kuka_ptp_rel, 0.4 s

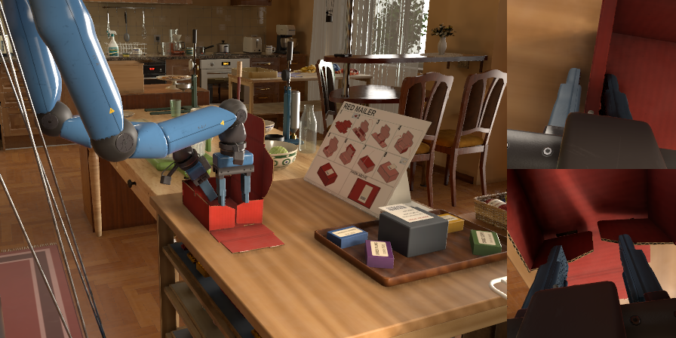R joints -12 12 88 0 -100 -71, 501 -124 860, 2 0 -100, 99 -11 2, 54. L joints -20 2 85 -16 -58 18, 536 104 802, 53 5 -84, -8 -99 -11, 24. Torso joints 737. Base. Camera -94 -1328 1310, 46 85 -27, 88 -47 1

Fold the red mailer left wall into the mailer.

R: PTP_REL {A1 0.57, A2 -1.42, A3 5.13, A4 0.79, A5 -2.48, A6 5.81}
R: GRIP(55.7)
L: PTP_REL {A1 0.45, A2 -1.30, A3 3.97, A4 1.80, A5 -1.45, A6 -1.48}
SET_base({forward -0.1, left -0.1, turn_left -0.05})
